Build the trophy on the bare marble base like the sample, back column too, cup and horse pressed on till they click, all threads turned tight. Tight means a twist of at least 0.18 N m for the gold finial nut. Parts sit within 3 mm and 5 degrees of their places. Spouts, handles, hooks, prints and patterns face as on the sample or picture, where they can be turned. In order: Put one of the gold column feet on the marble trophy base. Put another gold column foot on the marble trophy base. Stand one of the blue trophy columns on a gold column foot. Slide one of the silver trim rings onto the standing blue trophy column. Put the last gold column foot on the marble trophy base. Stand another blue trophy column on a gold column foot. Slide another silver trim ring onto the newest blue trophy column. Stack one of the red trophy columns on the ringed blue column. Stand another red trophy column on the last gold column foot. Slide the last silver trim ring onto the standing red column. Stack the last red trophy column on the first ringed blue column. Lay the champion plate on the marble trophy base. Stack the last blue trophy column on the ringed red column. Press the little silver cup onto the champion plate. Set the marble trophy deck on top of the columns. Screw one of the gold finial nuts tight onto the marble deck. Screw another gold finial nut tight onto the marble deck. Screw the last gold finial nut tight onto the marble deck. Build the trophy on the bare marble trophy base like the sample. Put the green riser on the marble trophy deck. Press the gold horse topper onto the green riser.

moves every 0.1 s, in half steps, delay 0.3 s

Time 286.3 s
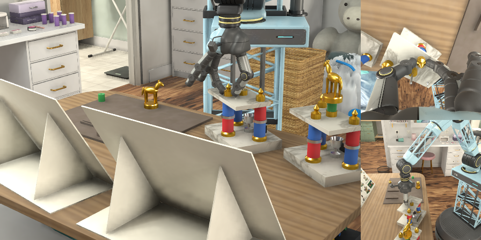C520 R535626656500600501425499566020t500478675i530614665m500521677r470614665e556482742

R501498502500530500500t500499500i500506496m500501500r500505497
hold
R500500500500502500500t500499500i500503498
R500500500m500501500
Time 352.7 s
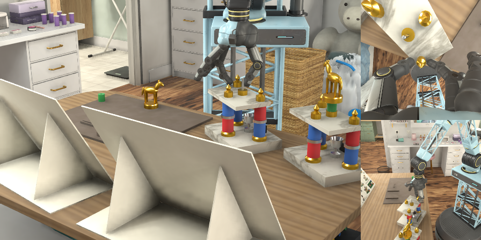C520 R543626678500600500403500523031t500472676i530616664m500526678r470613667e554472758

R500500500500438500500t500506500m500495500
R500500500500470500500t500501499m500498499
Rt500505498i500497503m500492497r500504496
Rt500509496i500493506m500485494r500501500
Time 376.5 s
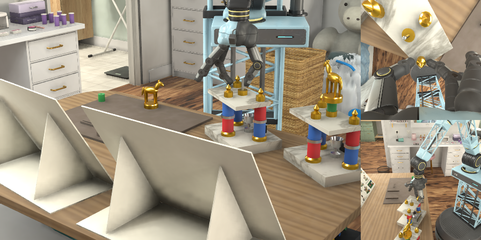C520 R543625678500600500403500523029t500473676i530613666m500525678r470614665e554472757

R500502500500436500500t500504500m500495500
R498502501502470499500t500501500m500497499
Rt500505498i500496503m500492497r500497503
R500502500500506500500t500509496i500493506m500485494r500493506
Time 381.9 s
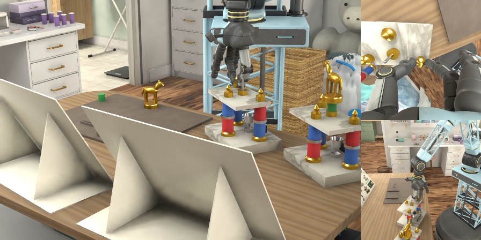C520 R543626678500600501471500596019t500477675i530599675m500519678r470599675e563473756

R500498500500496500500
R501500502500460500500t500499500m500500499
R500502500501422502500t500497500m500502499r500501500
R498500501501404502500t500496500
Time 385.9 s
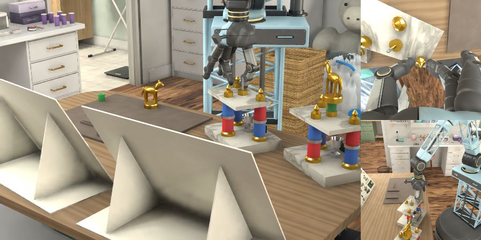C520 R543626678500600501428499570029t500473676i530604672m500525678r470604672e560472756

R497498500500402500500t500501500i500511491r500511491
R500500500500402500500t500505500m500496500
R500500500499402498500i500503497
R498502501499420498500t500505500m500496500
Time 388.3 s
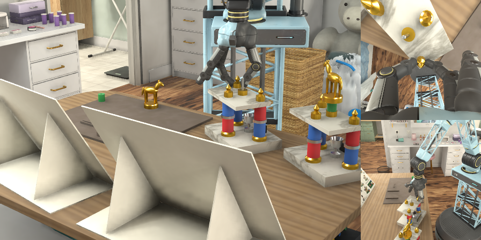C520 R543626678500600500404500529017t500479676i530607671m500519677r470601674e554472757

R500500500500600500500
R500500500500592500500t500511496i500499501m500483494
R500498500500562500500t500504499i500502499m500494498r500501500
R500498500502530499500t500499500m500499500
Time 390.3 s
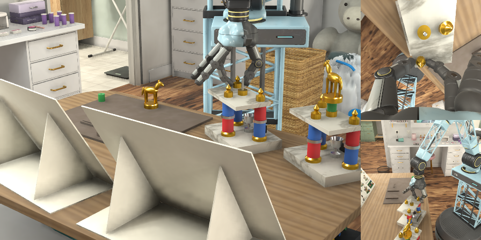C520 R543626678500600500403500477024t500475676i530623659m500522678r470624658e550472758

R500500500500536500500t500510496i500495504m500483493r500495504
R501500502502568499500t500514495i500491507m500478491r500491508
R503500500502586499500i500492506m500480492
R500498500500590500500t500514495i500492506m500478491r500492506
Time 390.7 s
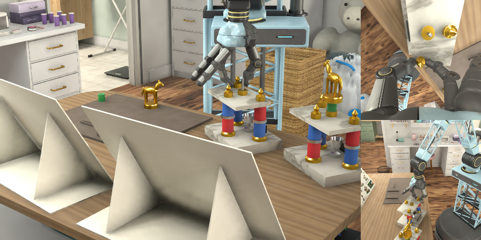C520 R543626678500600500404500474021t500476676i530624658m500520678r470624658e548472758

R500498500500590500500i500492505r500492506
R500498500500582500500i500492505r500492505
R502498499500552500500i500492505r500493505
Ri500492505r500495503
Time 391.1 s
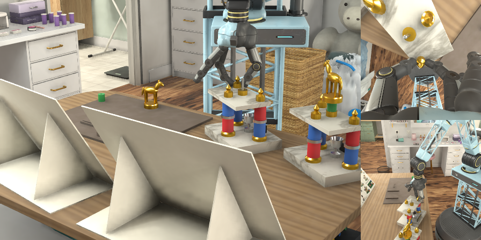C520 R543626678500600501406500534019t500477675i530613666m500520678r470614666e554472757

R500498500500504500500i500492505r500496503
Ri500492504r500499500
hold
Rr500502499
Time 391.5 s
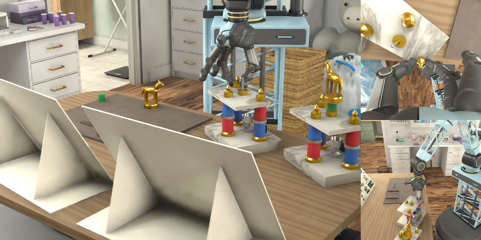C520 R543626678500600501421500561019t500478675i530603672m500520678r470606672e558472756

Ri500497501
hold
hold
hold
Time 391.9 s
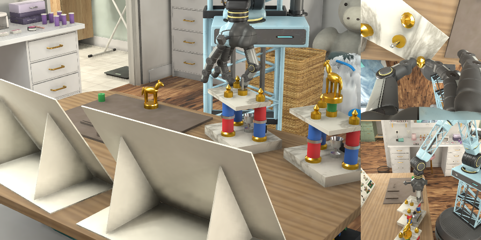C520 R543626678500600501421500561019t500478675i530597675m500520678r470603674e558472756

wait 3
R501498502500540500500t500515494m500475489
R500498500500580500500t500516494m500474489e523502499
R500498500500600500500
R500498500500602500500
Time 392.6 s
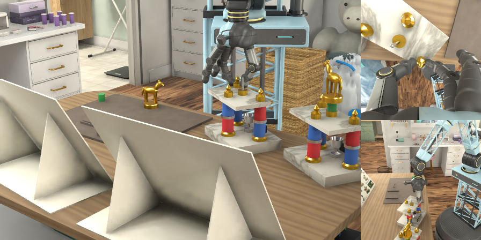C520 R543626678500600501422500563019t500478675i530595676m500520678r470606672e558472756

R500498500500582500500
R500498500500544500500
R500498500500514500500
hold
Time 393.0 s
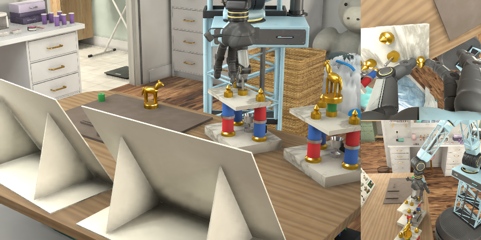C520 R543626678500600500480500598019t500478675i530595676m500520678r470606672e564473756

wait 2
Rt500509497m500485495r500501499
R500496500t500501500m500498500r500501500
Rt500499500m500501500r500501500
R500496500500494500500
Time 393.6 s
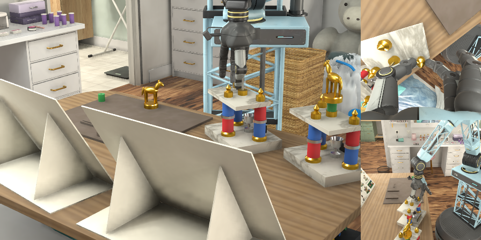C520 R543626678500600500491500600019t500478675i530595676m500520678r470606672e566473755

R501498502500462500500t500499500m500500499
R500500500500424500500m500500499
R498500501501404502500t500496500m500503500
R500500500500400500500m500503500
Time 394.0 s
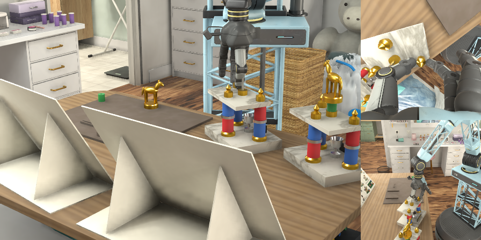C520 R543626678500600500487500599023t500476676i530595676m500523679r470606672e566473756

R500500500500418500500t500504500i500530481m500496500r500520485
R498502501500456500500t500505500
R500504500i500523484m500495500
Rt500501500m500499500
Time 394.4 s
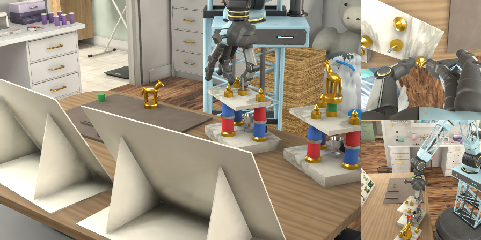C520 R543626678500600501428500570028t500473676i530596676m500525678r470606672e560472756

Rt500506498i500500499m500490496r500499501
Rt500512495i500496504m500480492r500493506
R500500500500518500500t500517493i500493506m500474488e497500500
R500500500500556500500i500492506m500475489r500492506
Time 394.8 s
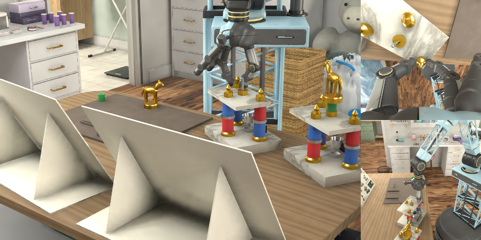C520 R543626678500600501421499561022t500477676i530624658m500522679r470624657e559472756

R500500500500586500500i500492506m500474489r500492506
R500500500500600500500i500492506r500492506
R500500500500600500500i500492505r500492505
R500500500500570500500i500492505r500492505
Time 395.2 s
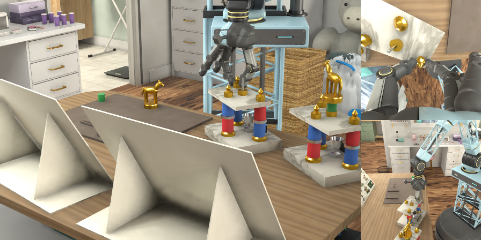C520 R543626678500600501439500579019t500478675i530616664m500520678r470616664e559472756

Ri500492505r500493504
Ri500492505r500492504
R503502500
Rr500494503
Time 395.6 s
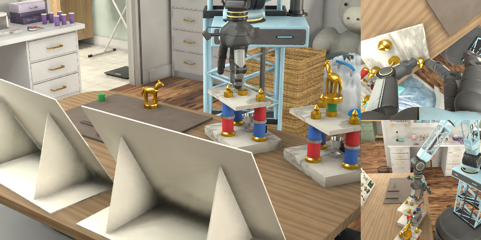C520 R542626678500600500492500600018t500479675i530606670m500520678r470606671e566473755

Rr500494502
hold
hold
R503500500t500509497m500484494r500501500
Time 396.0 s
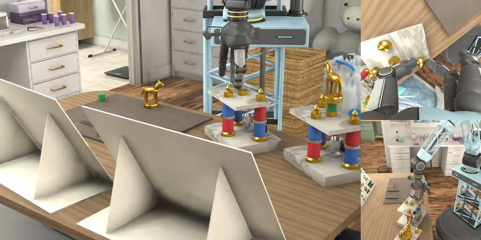C520 R543626678500600500492500600018t500479675i530600675m500520678r470599674e566473755

R504498499t500502499m500497499
Rt500499500m500501500
R503498500500494500500
R501500502500460500500t500499500
R501500502500422500500t500498500m500500499
R500500500500402500500t500496500m500503500
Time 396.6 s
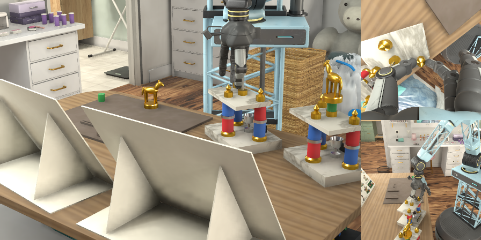C520 R543626678500600500492500600021t500478675i530599675m500522678r470596676e567473756

R500500500500400500500t500496500m500503500
R500502500500418500500t500504499i500524484m500492498r500527483
R500502500500456500500t500512497i500518488m500481494r500521487
R500504500t500499501i500520485m500500501r500523484
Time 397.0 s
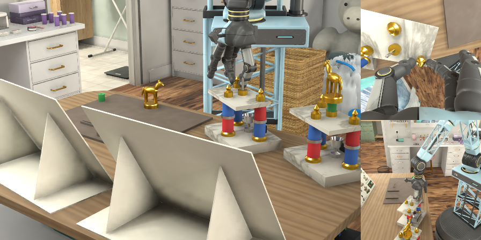C520 R543626678500600500441499581026t500475675i530599675m500524678r470596676e562472756

Rt500500501m500497499r500510492
Rt500506498i500501500m500487495r500501499
Rt500514495i500492506m500477490r500494505
R500500500500518500500t500515494i500492506m500475490r500492507e497500500
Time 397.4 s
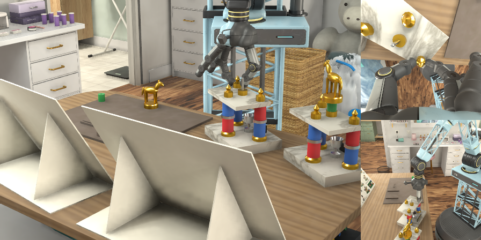C520 R543626678500600500421500561022t500476675i530620660m500522678r470621660e559472757

R500500500500556500500t500515494i500492506r500494504
R500500500500586500500i500492505r500495503
R502500499500600500500i500492505r500495503
R502500499500598500500i500492505r500492505
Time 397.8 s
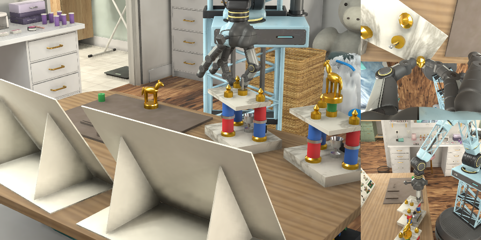C520 R543626678500600501427500568019t500477675i530615664m500519677r470614666e558472756

R502502499502570499500i500492505r500492505
R506504500t500512496i500492505m500476490r500493504
R503506500500506500500t500510497i500492504m500479491r500495502
Rt500506499i500495502m500485495r500498501
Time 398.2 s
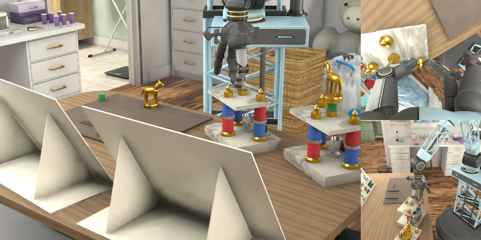C520 R542626678500600500485500599017t500479674i530606670m500519677r470606671e565473756

Rt500502500i500501499m500491497
Rt500499500i500508496m500496499r500506497
Ri500512494r500509495
Ri500511494r500510494
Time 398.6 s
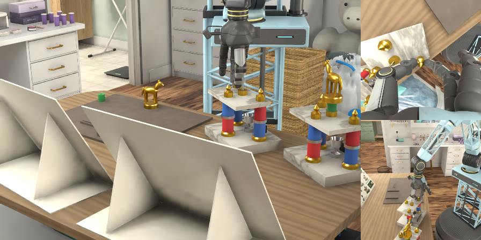C520 R543625678500600500492500600016t500479674i530597675m500518677r470601674e566473756

Rr500506496
Ri500499501m500498499r500499501
Ri500494504m500500501r500494504
Rt500499500m500501500
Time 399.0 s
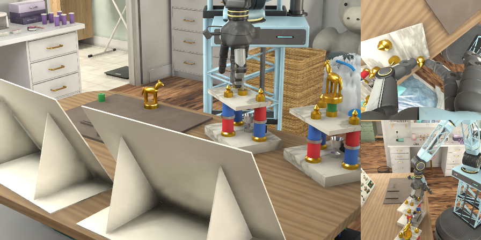C520 R543626678500600500492500600018t500478674i530610669m500520677r470610669e566473756

Ri500496502r500496502
Rt500499500m500500499
Rt500498500m500501499
R500500500t500497500m500502500
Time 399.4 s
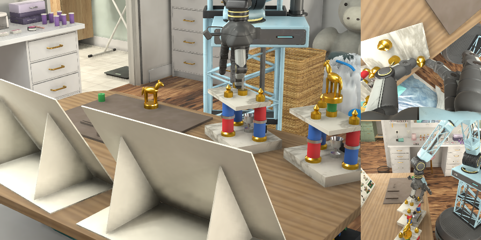C520 R543626678500600500492500600021t500477674i530605672m500522678r470605672e566473756

hold
R500490500i500502498m500502500r500503498
R500476500t500498501i500511493m500502501r500511493
R500454500500498500500i500515490m500502501r500515490
R502438499500496500500t500498501i500517487r500516487
R503444495500490500500t500499501i500511491r500510492
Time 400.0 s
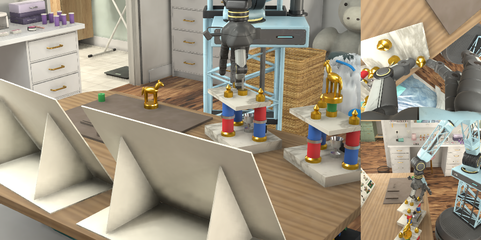C520 R543626678500600500492500600027t500474674i530604672m500524677r470605671e566473756

R505464490500482500500r500506495
R505484488500472500500
R505492485500464500500
R505496482500462500500
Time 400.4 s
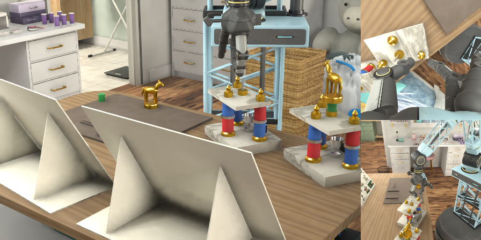C520 R543615677500600500488500599030t500472675i530622659m500526678r470622659e566469762

R507498481500460500500
R508498482500460500500
R507494483500460500500
R505496482500462500500
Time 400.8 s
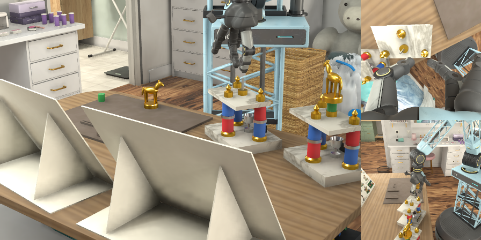C520 R544612674500600500466500594031t500472676i530624657m500526678r470625657e565469762

R508496482500460500500
R508496482500460500500
R507494483500460500500
R505496482500462500500
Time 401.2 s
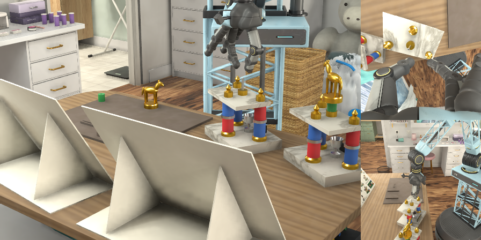C520 R546612671500600501440500580031t500472676i530624657m500526678r470625657e564470760

R507496481500462500500e483504493
R507496483500460500500
R507494483500460500500
R508494482499460498500
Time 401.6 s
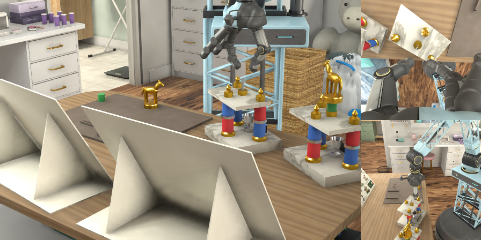C520 R547611667500600501422499562031t500472676i530624657m500526678r470625657e562471758

R508496482499460498500
R505498482500462500500
R507496481500462500500
R508498482500460500500
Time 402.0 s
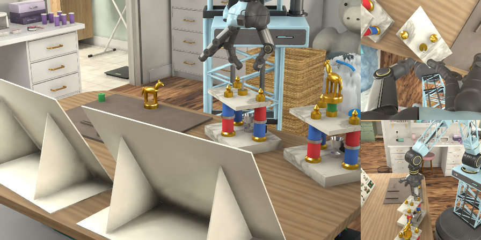C520 R549610663500600501406500534031t500472676i530624657m500526678r470625657e559472757

R507500483500460500500
R507504483500460500500
R508506482500460500500
R505506482500462500500
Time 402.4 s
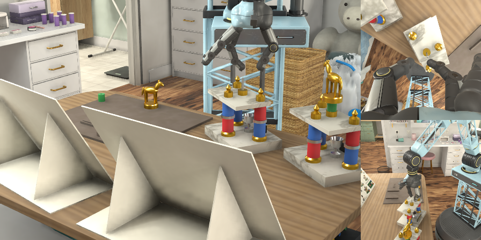C520 R551609659500600501400500506031t500472676i530624657m500526678r470625657e557474755

R505504482499462498500
R508506482499460498500
R507508483500460500500
R505506482498462501500
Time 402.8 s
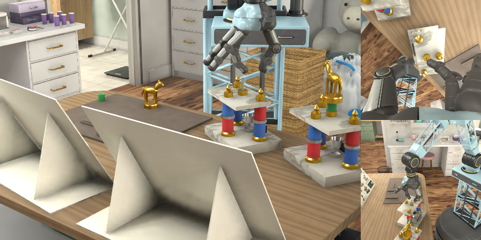C520 R552610656500600501403500477031t500472676i530624657m500526678r470625657e555475752

R507506481498462501500
R508506482500460500500
R507508483500460500500
R507508483500462500500
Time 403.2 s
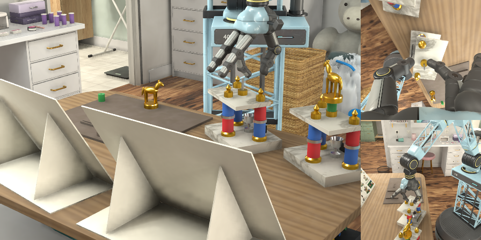C520 R554611652500600501413500451031t500472676i530624657m500526678r470625657e553477749

R508510485500462500500
R508514485500466500500
R502518487500472500500
R502520493499482498500
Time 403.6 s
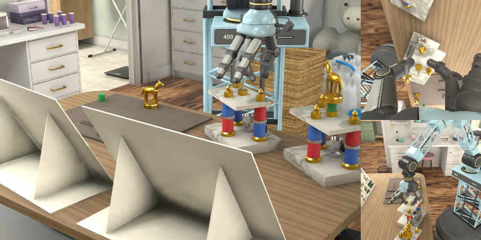C520 R555613648500600501431500428031t500472676i530624657m500526678r470625657e551480746

R502522496499490498500
R502516499
R500506500500500500500
R500500500
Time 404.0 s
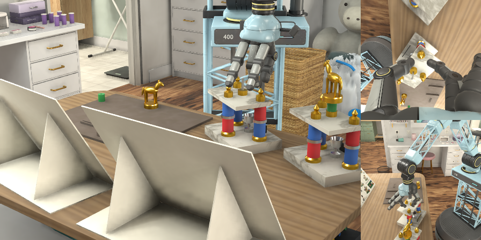C520 R556616646500600501447500415031t500472676i530624657m500526678r470625657e549482742

hold
hold
hold
R500510500
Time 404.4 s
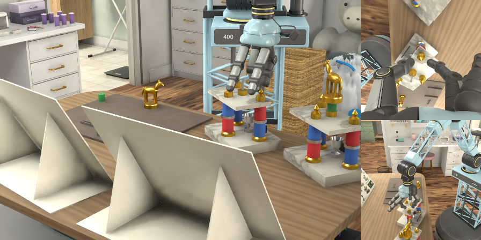C520 R557618646500600501448501414031t500472676i530624657m500526678r470625657e549483741

R500520500
R500528500e492510488
R500526500
R500524500
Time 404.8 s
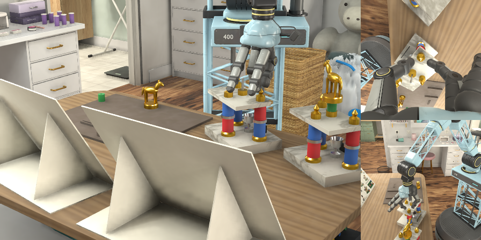C520 R557620645500600501448501415031t500472676i530624657m500526678r470625657e549484741

R500522500
R500512500
hold
hold
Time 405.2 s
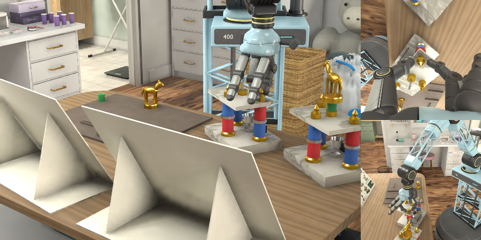C520 R557625645500600501448501414031t500472676i530624657m500526678r470625657e548486738

Rt500503500m500497500
Rt500505500m500495500
Rt500505500m500495500
Rt500505500m500495500
Rt500501500m500499500
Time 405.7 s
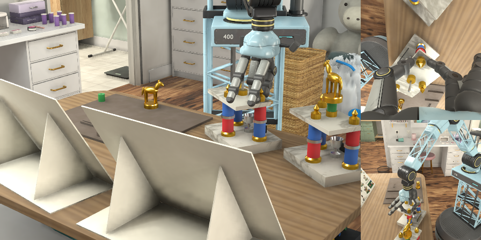C520 R557626645500600501448501414030t500472676i530624657m500525678r470625657e548486738

Rt500506497i500497502m500490496r500498501
Rt500512495i500493506m500480492r500495504
Rt500517493i500492506m500474488r500493506
Ri500492506m500475489r500492506
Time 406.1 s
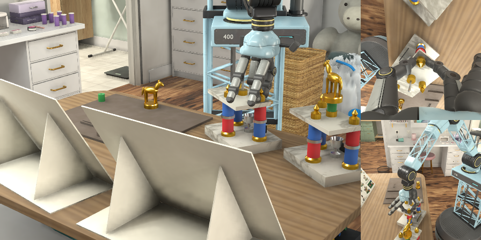C520 R557626645500600501448501415022t500476676i530624657m500522678r470624657e548486738

Ri500492506r500492506
Ri500492505r500492506
Ri500492505r500492505
Ri500492505r500492505
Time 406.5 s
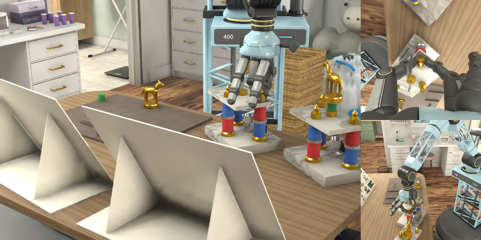C520 R557626645500600501448501415019t500478675i530615664m500520677r470616664e548486738

Ri500492505r500492505
Ri500492504r500492505
Ri500491504r500493504
hold
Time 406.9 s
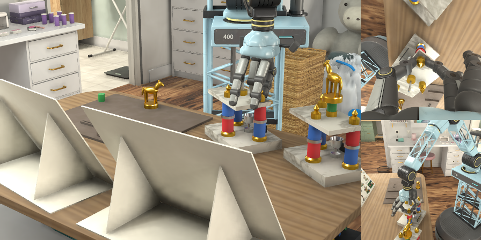C520 R557626645500600501448501415019t500478675i530605671m500520677r470606671e548486738

R500500500500522500500
R500500500500560500500
R501500502500590500500
R500500500500600500500i500499501r500498500
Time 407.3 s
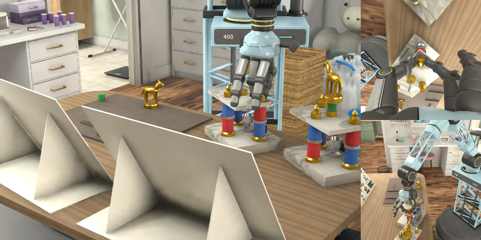C520 R557626645500600501447501415019t500478675i530596675m500520677r470599675e548486738

R498500501500596500500
R497500505500566500500r500498501
Rt500514495m500474489r500498501
hold
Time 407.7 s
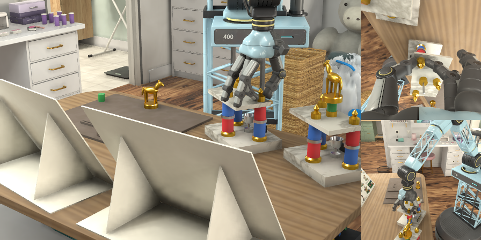C520 R557626645501600500408501461018t500479675i530595676m500520677r470597675e555486737

R500502503501500502500
hold
hold
Rt500512496m500480492
